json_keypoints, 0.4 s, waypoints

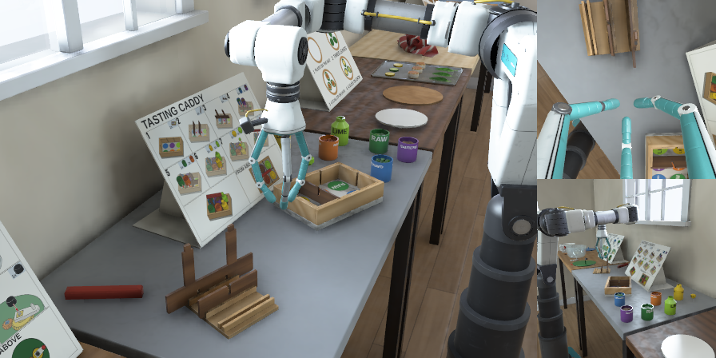R 455 87 157, 0 1 -100, 28 -96 -1, 26, tips 0 -19 199, 17 10 199, -17 10 199. Base. Camera 321 1087 693, 14 -89 -44, -99 -16 0
{"arm": {"points": [455.0, 86.3, 277.1, 448.2, 109.2, 157.3, 461.1, 65.4, 156.9], "thumb": [0.0, -19.0, 199.1], "index": [16.8, 9.9, 199.1], "middle": [-16.7, 9.6, 199.3]}, "base": [0.0, 0.0, 0.000]}

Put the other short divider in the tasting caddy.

{"arm": {"points": [510.6, 196.6, 235.7, 495.0, 213.2, 115.7, 527.0, 180.7, 115.7], "index": [16.5, 10.1, 198.8], "middle": [-16.4, 10.0, 199.2]}, "base": [0.0, 0.1, 0.000]}
